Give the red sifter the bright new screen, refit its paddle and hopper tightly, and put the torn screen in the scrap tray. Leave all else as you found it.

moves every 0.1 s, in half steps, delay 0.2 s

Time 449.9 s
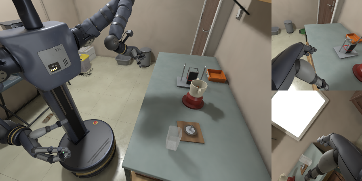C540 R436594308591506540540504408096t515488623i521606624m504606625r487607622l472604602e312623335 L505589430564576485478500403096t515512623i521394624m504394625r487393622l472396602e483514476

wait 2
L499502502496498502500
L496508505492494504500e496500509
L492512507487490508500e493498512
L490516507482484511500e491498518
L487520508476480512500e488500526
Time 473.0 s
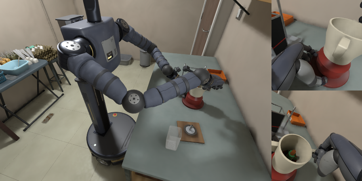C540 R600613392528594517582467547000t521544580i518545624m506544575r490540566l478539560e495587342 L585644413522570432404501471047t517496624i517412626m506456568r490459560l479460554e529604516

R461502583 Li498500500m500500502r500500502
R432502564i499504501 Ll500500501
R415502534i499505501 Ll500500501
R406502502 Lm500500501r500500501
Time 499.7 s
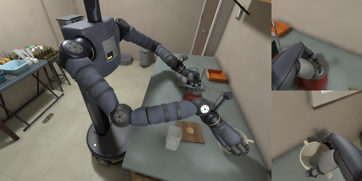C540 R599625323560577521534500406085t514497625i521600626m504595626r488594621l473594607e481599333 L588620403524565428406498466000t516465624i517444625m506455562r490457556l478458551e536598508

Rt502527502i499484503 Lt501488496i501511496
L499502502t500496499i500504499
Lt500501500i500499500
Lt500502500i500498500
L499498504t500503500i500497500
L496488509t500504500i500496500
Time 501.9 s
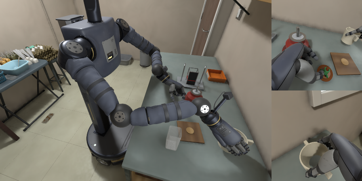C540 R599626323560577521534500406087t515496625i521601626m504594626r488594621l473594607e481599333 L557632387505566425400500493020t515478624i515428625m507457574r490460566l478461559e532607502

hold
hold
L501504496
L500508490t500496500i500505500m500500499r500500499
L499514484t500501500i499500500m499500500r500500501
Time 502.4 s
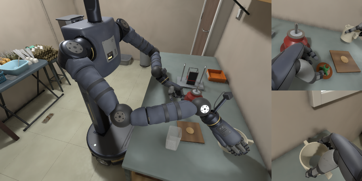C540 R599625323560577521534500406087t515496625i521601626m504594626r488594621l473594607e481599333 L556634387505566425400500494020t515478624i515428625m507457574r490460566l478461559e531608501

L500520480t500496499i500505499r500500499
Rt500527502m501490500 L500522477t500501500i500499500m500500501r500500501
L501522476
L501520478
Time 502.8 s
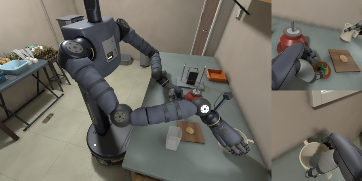C540 R599625323560577521534500406087t515496625i521601626m504594626r488594621l473594607e481599333 L557637383505566425400500494018t515476624i515431625m506457574r490460566l478461559e531609498

L500514483t500498501i500503500
L500508490t500497501i500504500
L500506493t500496500i500505500
Lt500495500i500505500
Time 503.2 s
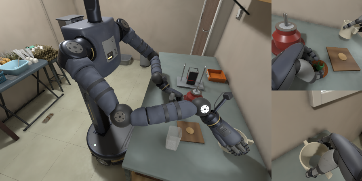C540 R599626323560577521534500406086t514496625i521600626m504594626r488594621l473594607e481599333 L557641379505566425400500494018t515476624i515430625m506457574r490460566l479461559e529612493

Lt500495500i500505500
Lt499498500i500505500
Lt499497499i500504499r500500499
Lt500491497i501508497m500500497r500500497l500499498
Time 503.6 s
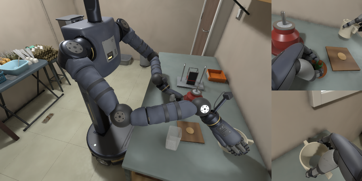C540 R599625323560577521534500406086t514496625i521600626m504594626r488594621l473594607e481599333 L557642378505566425400500494011t516472625i515436626m506457574r490460566l479461559e529612492

Lt501485495i502512495l501500497
Lt500489497i501509497m500500497r500500497l501499497
Lt500494499i501505499m500500497r500500497l501499498
Lt500496499i501504499m500500497r500500497l500500498
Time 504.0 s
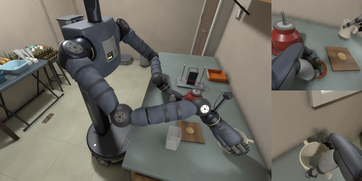C540 R599625323560577521534500406086t514496625i521600626m504594626r488594621l473594607e481599333 L557642378505566425400500493007t516469624i516439624m506456572r490460564l479461558e529612492

L500494500m500500497r500500497l500500498
L500488500m500500497l500500498e508490499
L500478500m500500497r500499498l500499498
L500466500
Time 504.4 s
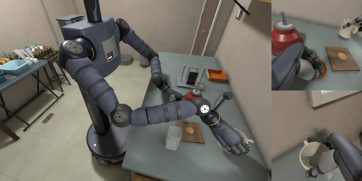C540 R599625323560577521534500406086t514496625i521600626m504594626r488594621l473594607e481599333 L557642378505566425400500493007t516470624i516438625m507456569r490460561l479460555e529612493

L499454502
L500444500m500499499r499499499
L506440505e523472500
L515438514500496500500e525468504
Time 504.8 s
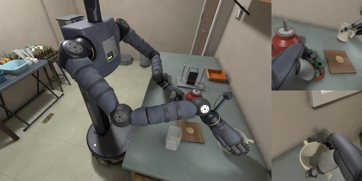C540 R599625323560577521534500406086t514496625i521600626m504594626r488594621l473594607e481599333 L557635378505566425400500493007t516470624i516439625m507456566r490459559l478459553e532609492

L528440526500492500500
L541442535500490500500
L554446545500486500500
L561452553500484500500e513468530
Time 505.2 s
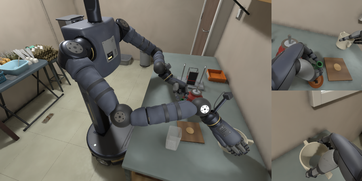C540 R599626323560577522534500406086t514496625i521600626m504594626r488594621l473594607e481599333 L561621381507566426400500490008t516470624i516439625m507455565r490459558l478459553e536604494

L565456556500482500500e512466534
L567462557500482500500e509470532
Rt502527502 L561476553500484500500e504480528
L553490547500486500500e499486524
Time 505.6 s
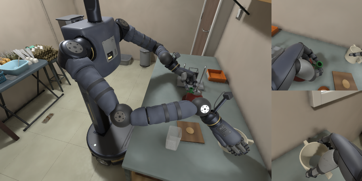C540 R599625323560577521534500406086t514496625i521600626m504594626r488594621l473594607e481599333 L574610392516566427402500479008t516470624i516439625m507455565r490459558l478459553e539597500

L541500535501488498500
L526510522501492498500
L513514512500496500500
L504512505
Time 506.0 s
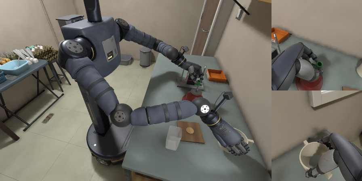C540 R599625323560577521534500406086t515496625i521600626m504594626r488594621l473594607e481599333 L586607402523567429405500468008t516470624i516439625m507455565r490459558l478459553e539593506

L500508500
hold
hold
hold
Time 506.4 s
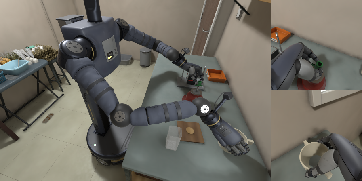C540 R599626323560577521534500406086t515496625i521600626m504594626r488594621l473594607e481599333 L588610404525567430406500467008t516470624i516439625m507455565r490459558l478459553e538594507

L498500499499500502500
L500500500495500504500
L500500500494500505500
L502500501495500504500
L500504500
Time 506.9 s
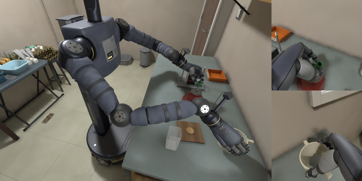C540 R599626323560577521534500406086t515496625i521600626m504594626r488594621l473594607e481599333 L588610403524566428406498467008t516470624i516439625m507455565r490459558l478459553e538595507

L500512500
L500522500t502495499i500504499r500499500
L500530500
L498532499
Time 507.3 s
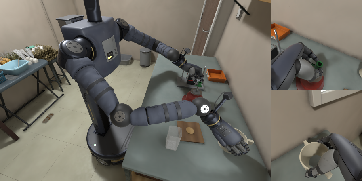C540 R599625323560577521534500406086t515496625i521600626m504594626r488594621l473594607e481599333 L588611403523564427406496467008t516470624i516439625m507455565r490459558l478459553e538596507

L498532499e493510502
L499530502e495508504
L499524502e496508502
L500516500t499495499
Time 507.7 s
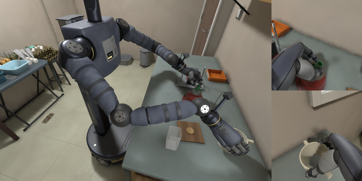C540 R599625323560577521534500406086t515496625i521600626m504594626r488594621l473594607e481599333 L588618403523565427406496467008t517470624i515438625m507455565r490458558l478459553e536598508

L500508500
L500504500
hold
hold
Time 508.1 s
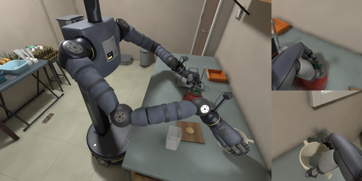C540 R599625323560577521534500406086t515496625i521600626m504594626r488594621l473594607e481599333 L588622403523564427406496467008t516470624i516438625m507455565r490458558l478459553e535600508

R498490509500498500500 L500500500t500496499
R498478519 Lt500499500i500501500
R495462534500494500500e500490493 Lt500501500i500499500
R493448550500490500500e502488491 L499498502t500502500i500498500
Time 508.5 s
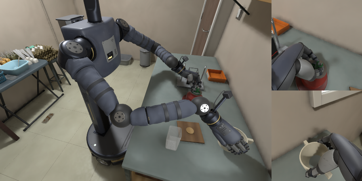C540 R599624324560577522535500406086t515496625i521600626m504594626r488594621l473594607e481599333 L588622403523565427406496467008t517470624i516438625m507455565r490458558l478459553e535600508

R489438564500488500500e505490496 L498494506t500503500i500496500
R489436579500488500500e510490503 L496488512t500504500i500495500
R488436586500486500500t500527502i499483503 L493480520t500505500i500494500m500501503r500500502l500500502
R487442590500484500500 L490480527t499504500m500501505l500500503
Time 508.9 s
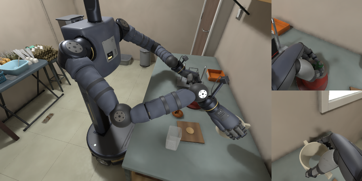C540 R597613336559577526541500409086t515496625i521600626m504594626r488594621l473594607e481598332 L588621404523565427406496467012t516473624i516435625m507455565r490458558l478459553e535599508

R486446592502484501500 L489494534503500500500i500497500m500500506r500503504l500500503
R487452595502484501500 L487514538506502499500t499504500i500495500m500500506r500502504l500500503
R487458598500484500500e523488520 L487540538508504499500t499512500i499488500r500501505
R486464599500482500500 L489562532510504500500t499518500i499482500
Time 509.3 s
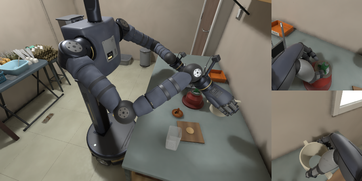C540 R594600356555577533551500414086t515496625i521600626m504594626r488594621l473594607e485596335 L586619410523566428406496467019t516477624i516430625m507456571r490460562l478459556e534597514

R486470599500482500500 L492572517508504499500t500515500l500500501e484514511
R485478601500482500500 L497572500507502498500e490518497
R486488599500482500500 L501562488504502498500
R488502593500484500500 L504550485l501501501
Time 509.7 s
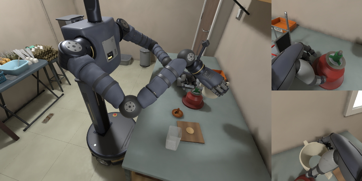C540 R591593379550577539562500421086t514496625i521600626m504594626r488594621l473594607e490594340 L584633416521570432405499470045t515494624i515412625m507456574r490460566l478459558e530599519

R489522579502488501500 L504538488502500501500
R490538560502490501500 L500530493
R494550535500492500500e490524510 L501520496
R498556516e484524501 L500516497i500500501l500501501
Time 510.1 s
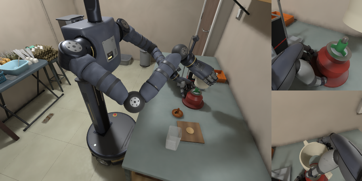C540 R589595398546577545570500429086t515496625i521600626m504594626r488594621l473594607e493596348 L585643413521571433405500470047t515496624i515411625m507456574r490460566l478460559e529604516

R502556504e484524501 L500516497
R503546500e486520499 L501516496t498500500
R502530497
R502518497 Li499499500
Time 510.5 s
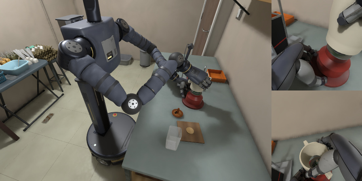C540 R588607402545577546572500430086t514496625i521600626m504594626r488594621l473594607e491601350 L584644414522570433405501470047t517496624i516411626m507456574r490460566l478461560e528605515

Lt497499500
hold
hold
Lt496499500
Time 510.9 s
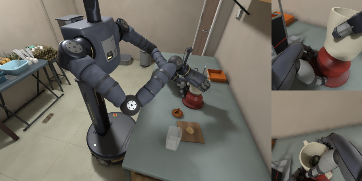C540 R587610402545577546572500430086t514496625i521600626m504594626r488594621l473594607e489603350 L584644414522570433405501470047t516496624i515411626m507456574r490460566l478461560e528605515

R505502496 Li499499500
R508504496
R508504496 Lt496499500
hold
Lt495499500
hold
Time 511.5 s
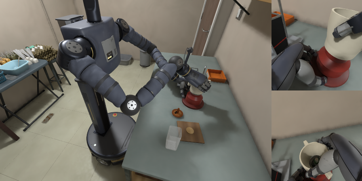C540 R588610402545577546572500430086t514496625i521600626m504594626r488594621l473594607e489603350 L584644413522570432405501470047t516496624i515411626m507456574r490460566l478461560e528605515

Rt502527502
R504502495
R505502494 Li499499499
R505506494 Lt495499499
R504510495
R502514497 Lt495499499i499499500
R503516500
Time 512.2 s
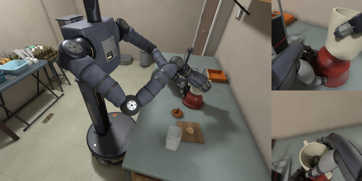C540 R588610401545577546572500430086t515496625i521600626m504594626r488594621l473594607e489603350 L584644413522570432405500470047t516496624i515411625m507456574r490460566l478461560e528604515

R503514500 Lt494499500i499499501
R504510498 Lt495499500
hold
Lt496499500
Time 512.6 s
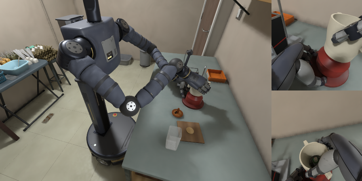C540 R588613401545577546572500430086t515496625i521600626m504594626r488594621l473594607e488604350 L584644413522570432405501470047t515496624i515410625m507456574r490460566l478461560e528605515

Li499500500
R503504500 Lt496500501
Lt497500501
hold
Rt501518502i499490502m500494500l500501500 Lt497501500i499499500
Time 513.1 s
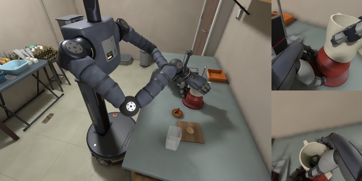C540 R588613401545577545572499430086t515496625i521600626m504594626r488595621l473594607e488604350 L584644413522570432405501470047t515495624i515410626m507456574r490460566l478461560e528605515

Rt500504501i500498501m500499500 Lt499497500i500504500l501500499
Rt500499500i500501500m500501500r500501500 Lt499491500i500509500m500500497r500500497l501500497
Rt500498500i500501500m500502500r500503500l500502499 Lt499486499i500514500
Rt500498500m500503500r500504500l500503499 Lm500500497r500500497l501500497
Rt501497499m500506500r500507500l500505498 Lt499488500i500512500m500500497r500500497l501499497
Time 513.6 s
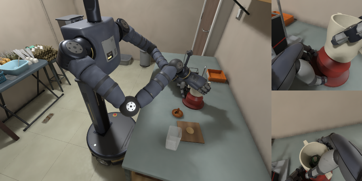C540 R588613401545577545572499430090t514494624i521601626m504595626r488595621l473595607e488604350 L585644413522570432405501470047t517495625i516411626m507456573r490460565l479461559e528605515

Rt501497499i499501499m500510499r500510500l500508496 Lt498493500i500510500m500500497
Rt501497499i499502499m500507499 Lt497496500i499507500m500500497r500500497l500500498
Ri500503499m500504499l499504498 Lt497498500i499505500m500500497r500499498l500499498
Lt497499500i499503500l500499499
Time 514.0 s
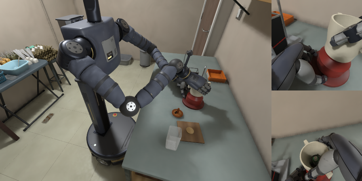C540 R588613401545577546572500430096t515490623i521603625m504602626r487603622l473601604e488604350 L585644413522570432405501470044t518493625i517411626m507456569r490460561l479460555e528605515

Lt497500500m500500501r500499500l500500501
Li498502500m500500502r500499502
Lt496501500i498501500m500500503r500500503l500501502
Lm500500503l500500502
R502500497 Lm500500503r500500502l501500502
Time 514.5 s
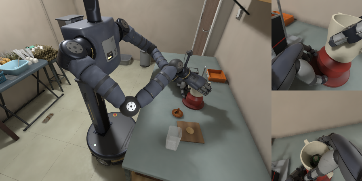C540 R588613401545577546572500430096t515488623i521606624m504606625r487607622l472604602e488604350 L585644413522570432405501470044t519493625i517412626m507456567r490459560l479460554e528605515

R499494494 Lr500500502l501500502
R494486491 Li498500500m500500502
R488478486
R486470482 Lr500500501l500500501
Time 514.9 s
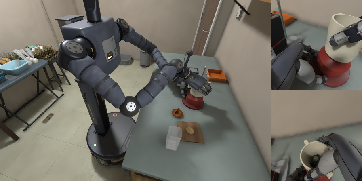C540 R588613401545577546572500430096t515488623i521606624m504606625r487607622l472604602e488604349 L585644413522570432405501470044t519493625i517412626m507456571r490459563l479460557e528605515

R488464483498496499500 Lt496502500
R491466486494492498500t500511501i500490501m500494500r500494500l500496502e501480476
R498474493490486497500t500517501i500484501m500488500r500488500l501491505 Lm500500501
R506484499487480498500t500515501i500486501m500488500r500488500
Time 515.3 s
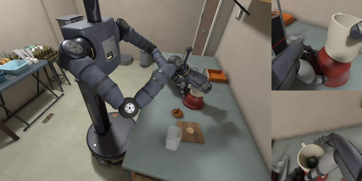C540 R585606397545577546572499431096t515488623i521606624m504606625r487607622l472604602e487603346 L585644413522570432405501470044t519493625i517411626m507456572r490459564l479460558e528605515

R515490506484474495500t500513500i500488500m500488500r500488500l500494503
R520496510482472494500t500514500i500488500m500488500r500488500l500492503
R520496513480472493500t500513500i500489500m500488500r500488500l500491502
R519498512480472493500t500512500i500488500m500488500r500488500l500489501
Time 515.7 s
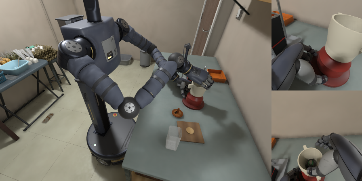C540 R585602397540580544582491443070t515506624i521588626m504592625r487593622l472596607e488598342 L585644413522570432405501470044t519493625i517412626m507456573r490459564l479460558e528605515

R519496512480470493500t500509500i500489500m500488500r500488500l500487500
R519496512481470496500t500501500i500494500m500489500r500489500l500488500
R520496513481472496500t500501500i500497500m500495500r500495500l500494500
R519496514480472493500t500499500m500499500r500497500l500495500
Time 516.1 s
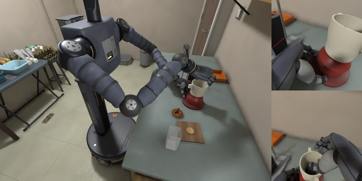C540 R589601400535585540591479465039t515521624i521572626m504577625r487577622l472581609e491594341 L585644413522570432405501470044t519493625i517412626m507456573r490459564l479460558e528605515

R519498514480470493500t500507499i500495499m500499499
R519496512480470493500t500503500i500499500m500498500e514468498
R519498512482472494500t500507499i500496499m500497500r500499500
R519496512482472494500t500499500i500502500m500499500
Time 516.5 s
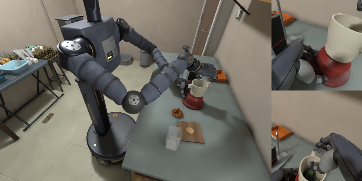C540 R593600403531589534595471490032t515523624i521569625m504571625r488571622l472573609e494588341 L585644413522570432405501470044t519493625i517412626m507456573r490459564l479460558e528605515

R519496514480472493500
R519496514480472493500
R518498513479470494500
R518498513480472493500
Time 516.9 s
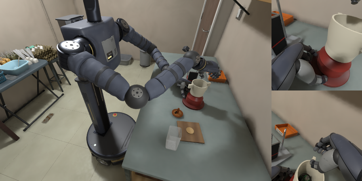C540 R596599405529592527593467515028t515526624i521568625m504569625r488570622l472572609e497581342 L585644413522570432405501470044t519493625i517412626m507456573r490459564l479460558e528605515

R516500512484476495500
R514498508488480496500
R511498506490484497500
R508500503494490498500
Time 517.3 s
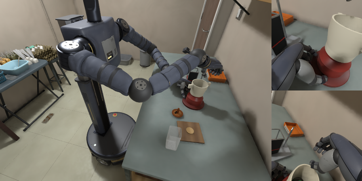C540 R600598408528594519586467539030t515525624i521569625m504569625r488570622l472572609e500576346 L585644413522570432405501470044t519493625i517412626m507456573r490459564l479460558e528605515

hold
R503502500500500500500
R501502498
hold
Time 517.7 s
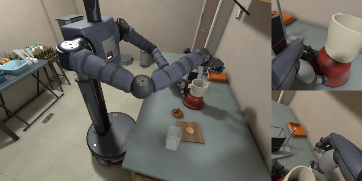C540 R601598409528595517582467547030t515525624i521569625m504569625r488570622l472572609e502575348 L585644413522570432405501470044t519493625i517412626m507456573r490459564l479460558e528605515

Rt501500501i500502501
Rt520509500i501512501m499508503r500502500
Rt543529490i502539495m499534504r499516502l498506500
Rt549548473i504558483m500556496r497541499l493522496
Rt529558459i504553477m501563481r496563482l490538487
Rt495555458i503534477m501547476r496555474l491537481
